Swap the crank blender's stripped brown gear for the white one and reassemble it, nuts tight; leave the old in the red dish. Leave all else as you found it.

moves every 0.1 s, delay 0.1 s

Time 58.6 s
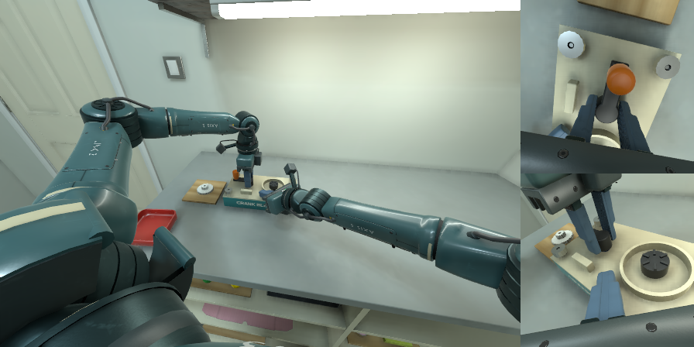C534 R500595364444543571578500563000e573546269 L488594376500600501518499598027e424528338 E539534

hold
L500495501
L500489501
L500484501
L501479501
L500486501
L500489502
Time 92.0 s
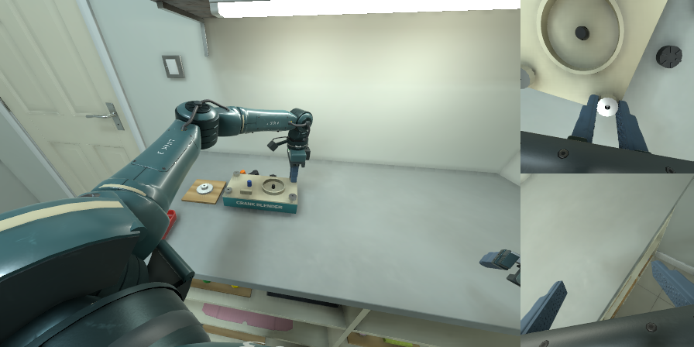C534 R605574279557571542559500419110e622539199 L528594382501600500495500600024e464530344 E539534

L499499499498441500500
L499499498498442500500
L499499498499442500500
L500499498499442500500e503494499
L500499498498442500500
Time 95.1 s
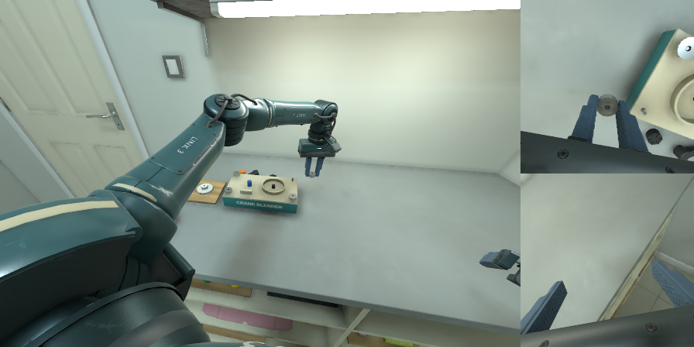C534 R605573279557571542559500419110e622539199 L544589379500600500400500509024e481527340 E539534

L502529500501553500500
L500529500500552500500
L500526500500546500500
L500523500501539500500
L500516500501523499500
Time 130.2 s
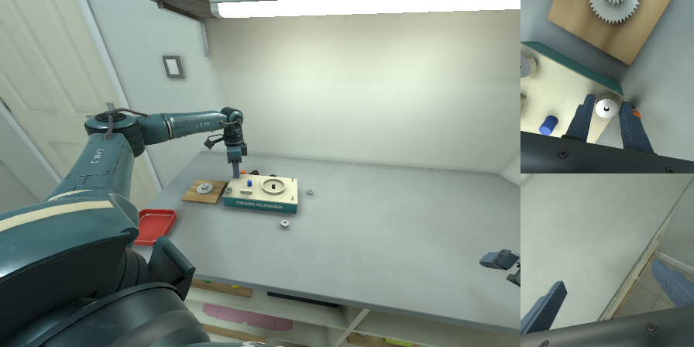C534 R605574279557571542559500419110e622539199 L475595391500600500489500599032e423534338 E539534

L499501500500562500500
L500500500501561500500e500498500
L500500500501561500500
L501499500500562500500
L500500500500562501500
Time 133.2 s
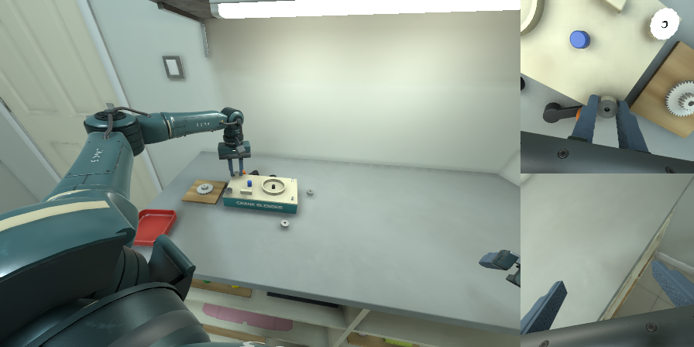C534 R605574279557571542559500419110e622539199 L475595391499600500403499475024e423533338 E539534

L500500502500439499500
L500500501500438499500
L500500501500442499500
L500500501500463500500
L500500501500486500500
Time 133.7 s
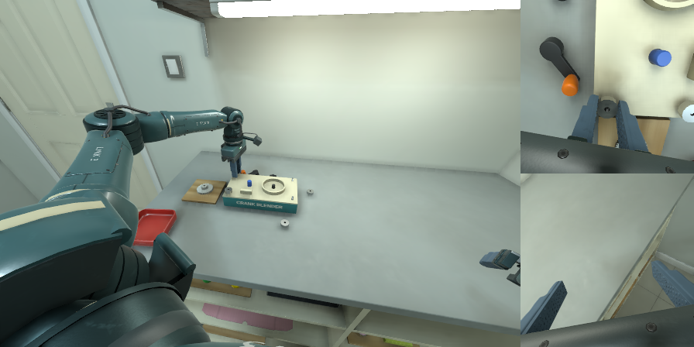C534 R605573279557571542559500419110e622539199 L475595391500600500474500403024e423532338 E539534

hold
hold
L499500501500500500510
L499500501500500500508
hold
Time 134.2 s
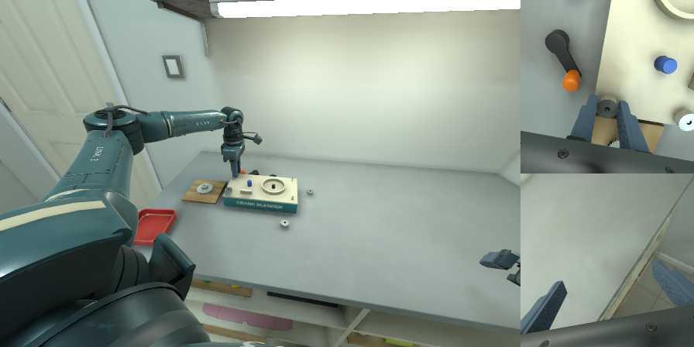C534 R605573279557571542559500419110e622539199 L475595391500600500480500402031e423532338 E539534

hold
L501500500500505500500
L501500500500525500500
L500500500500547500500e501497500
L499500500501559500500
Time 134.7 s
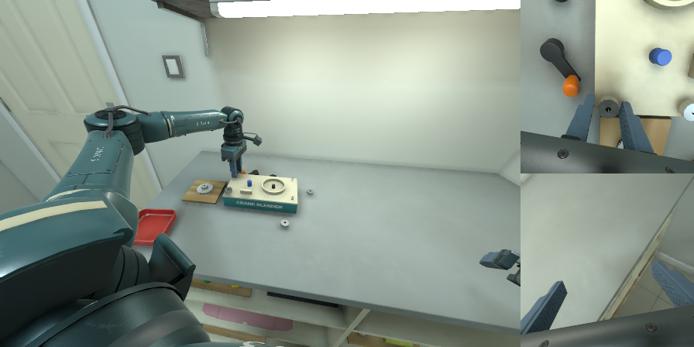C534 R605573279557571542559500419110e622539199 L475595391500600500457500410032e423532338 E539534

L500499500501562500500
L499501499500562501500
L500500500500561500500
L500500500500562500500
L500500500501562500500e500498500
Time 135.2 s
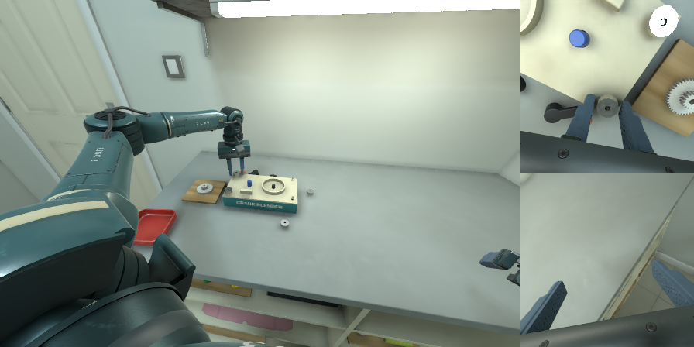C534 R605573279557571542559500419110e622539199 L475595391500600500401500488032e423533338 E539534

L500500500501561500500
L501499500500561500500
L500500500500562500500
L500500500501561500500
L499500500501562500500
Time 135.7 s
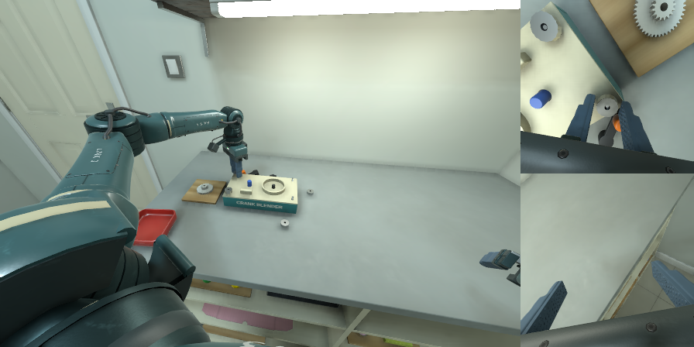C534 R605574279557571542559500419110e622539199 L475595391500600500456500590032e423533338 E539534

L500500500500562501500e501499500
L500501500500561501500
L501500500500561500500
L500500500500561500500
L500500500500562500500e500500500
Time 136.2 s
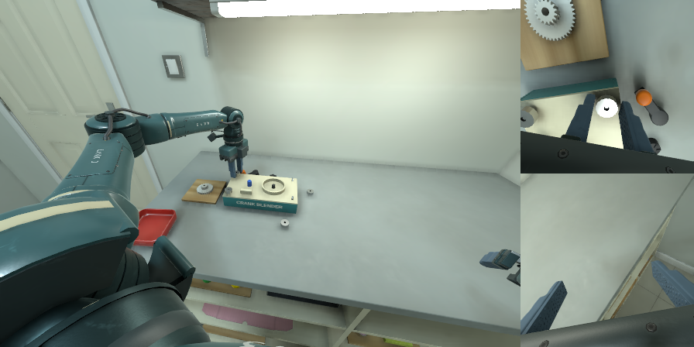C534 R605573279557571542559500419110e622539199 L475595391500600500562500579032e423534338 E539534

L500500500501562500500
L500500500501562500500
L500500500500561500500
L500500500500557501468e501498500
L500500500500536500500
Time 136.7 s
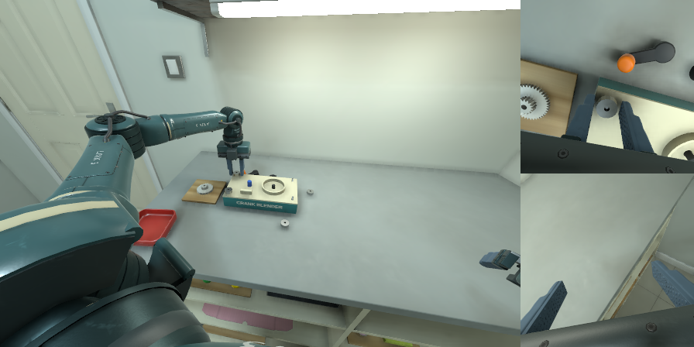C534 R605574279557571542559500419110e622539199 L475595391500600500599500489032e423535338 E539534

L500500500500515500500
hold
L500500500500496500500
L500500500500474500500
L500500500500452500500
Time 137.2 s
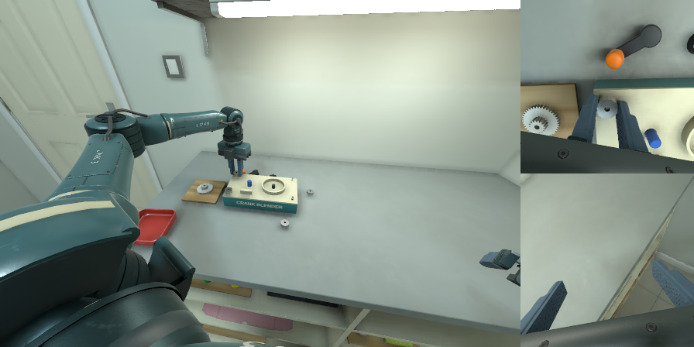C534 R605573279557571542559500419110e622539199 L475595391500600500591500459024e423534338 E539534

L500500500500441500500
L500499500500439500500
L500499500500438499500e500497500
L500499500499438499500
L501499500499438499500
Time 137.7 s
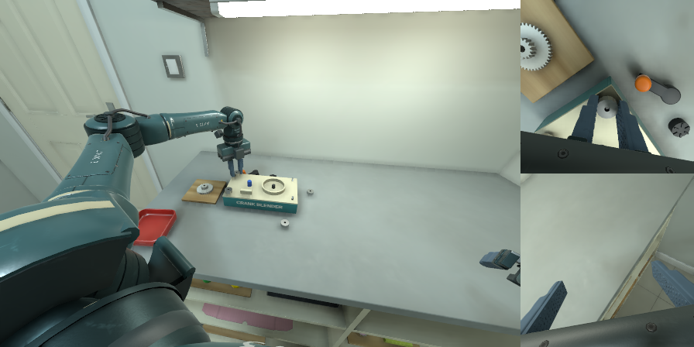C534 R605573279557571542559500419110e622539199 L475595391499600500577500564024e423534338 E539534

L501499500500439500500
L501499500500439500500e501496500
L501499501500439500500
L501499501500439500500
L501499501500438499500
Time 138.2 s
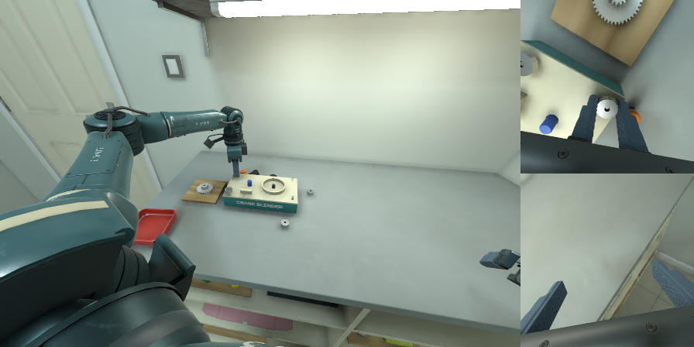C534 R605573279557571542559500419110e622539199 L475595391499600500487500599024e423533338 E539534

L501499501500438499500
L501499501500438499500
L501499501500438500500e501496500
L500499501500439500500
L500499501500439499500
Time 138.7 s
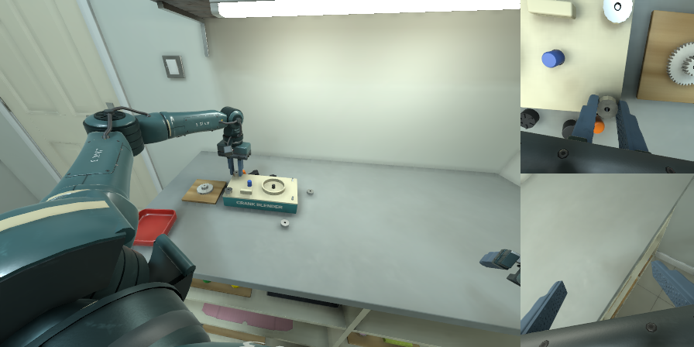C534 R605574279557571542559500419110e622539199 L475595391499600500402499520024e423533338 E539534

L500499501500439499500
L500499501500439499500e501496500
L500499501500438500500
L500499501500438500500
L500499501500443499510
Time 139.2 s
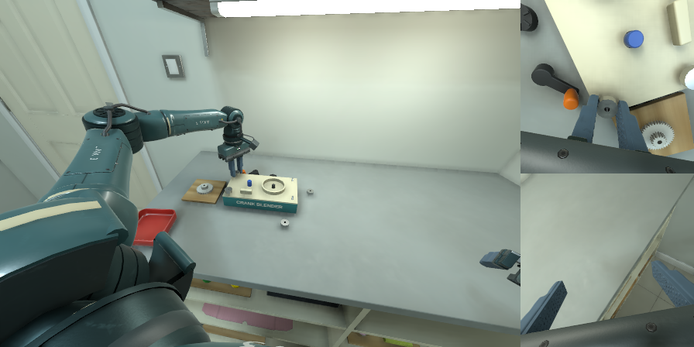C534 R605573279557571542559500419110e622539199 L475594391499600500440500420024e423531338 E539534

L500499501500463500508
L500499501500485500500
hold
L499501500500504500500
L499501500500525500500
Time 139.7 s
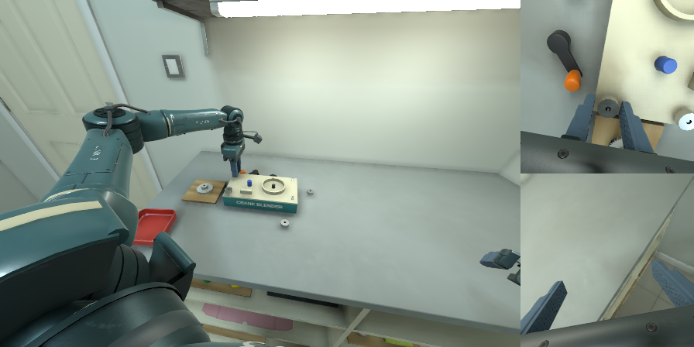C534 R605573279557571542559500419110e622539199 L475594391500600500479500402032e423531338 E539534

L500500500500548500500
L500500500500559500500e500499500
L500500500501562500500
L500500500501562500500
L500500500500561501500
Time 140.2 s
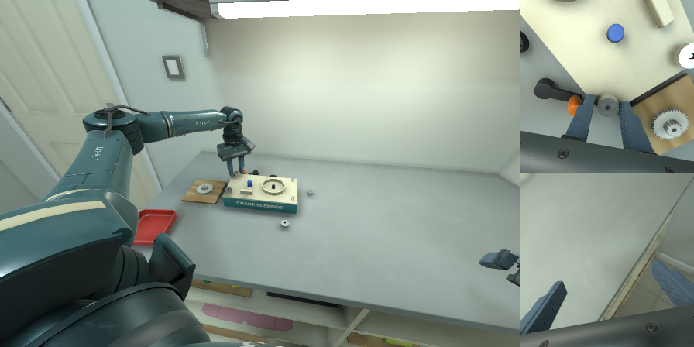C534 R605574279557571542559500419110e622539199 L475595391500600500410500456032e423532338 E539534

L500500500500561501500
L500500500501562500500e500498500
L500500500501562500500
L500499500500561500500
L500500499500562500500
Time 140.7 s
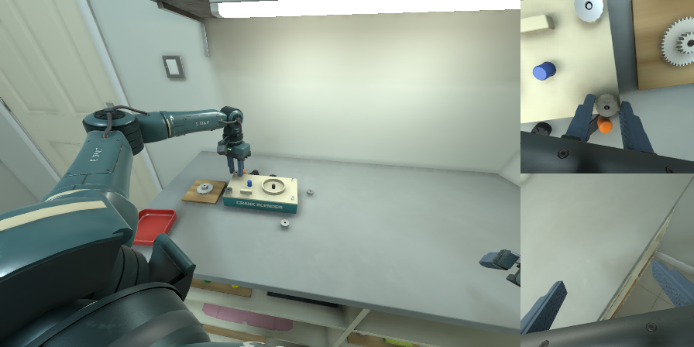C534 R605574279557571542559500419110e622539199 L475595391500600500421500562032e423532338 E539534

L500501500500562500500
L500500500501562500500
L500500500501562500500e500498500
L500500500500561501500
L500500500500561501500
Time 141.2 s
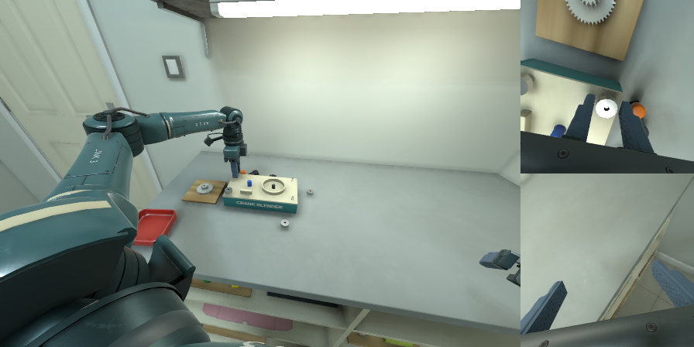C534 R605574279557571542559500419110e622539199 L475595391500600500522500597032e423533338 E539534

L500500500500561500500
L500500500500562500500
L500500500500561500500
L500500500501561500500e500498500
L500500500501561500500
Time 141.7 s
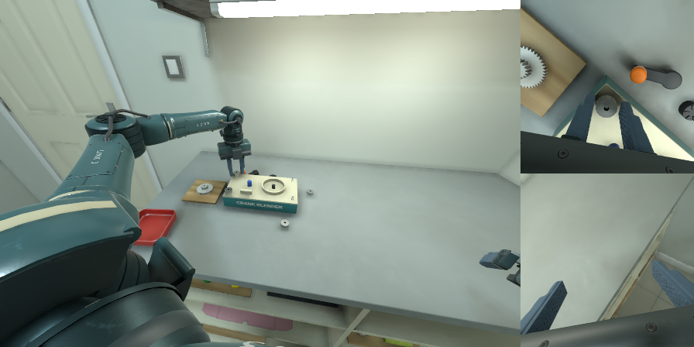C534 R605574279557571542559500419110e622539199 L475595391500600500597500523032e423534338 E539534

L500500500500558500500
L500501500500537501500
L500500500500514500500
hold
L500500500500500500500
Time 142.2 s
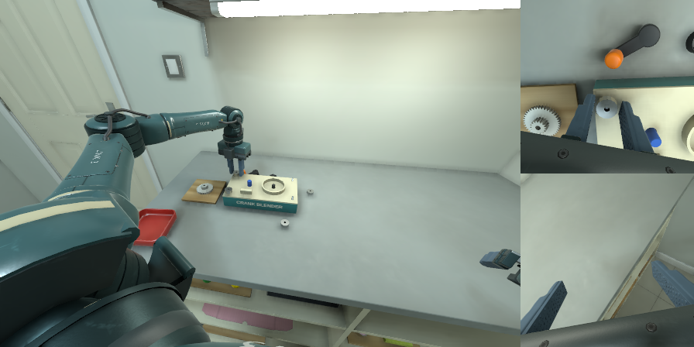C534 R605573279557571542559500419110e622539199 L475594391500600500591500458032e423534338 E539534

L500500500500500500468
hold
hold
hold
L500500500500496500500
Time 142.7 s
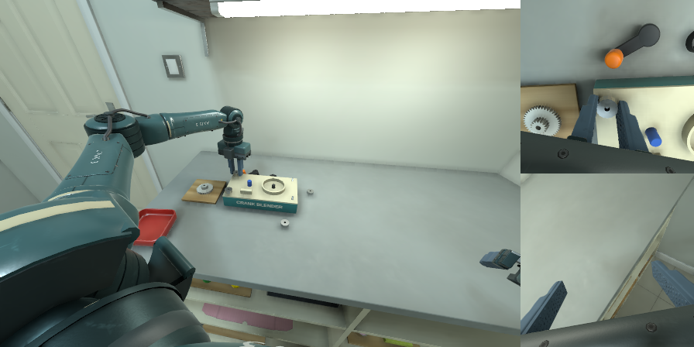C534 R605573279557571542559500419110e622539199 L475594391500600500591500457025e423534338 E539534

L500500500500476500500
L500500500500455500500
L500500500500444500500
L500500500500442500500e501496500
L500500500500441499500
